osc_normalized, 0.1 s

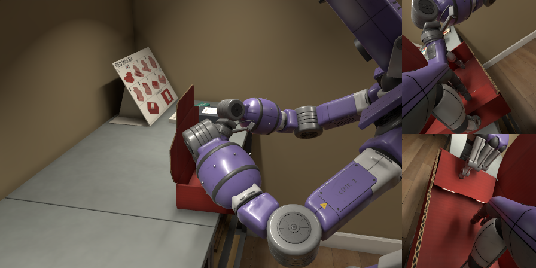R 563 54 814, 2 1 -100, 20 98 2, 68, tips 16 -12 122, 15 100 125, 6 43 75, -10 40 66. L 500 184 865, 1 -4 -100, -25 97 -4, 18, tips 16 -24 124, 16 -70 124, 7 -43 69, -10 -40 61. Base. Camera 152 1011 1385, 40 -84 -37, -90 -43 0

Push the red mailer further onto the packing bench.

[0.000, 0.000, 0.000, 0.000, 0.000, 0.000, -0.11, 0.000, 0.000, 0.000, 0.000, 0.000, 0.000, 0.000, 0.000, 0.000, 0.000, 0.000, 0.000, 0.000, -0.001, -0.017, 0.101, 0.036, 0.005, 0.99, 0.000, 0.000, 0.000, 0.000, 0.000, 0.000, 0.000, 0.000, 0.000, 0.000, 0.000, -0.007, 0.000, 0.000, 0.000]
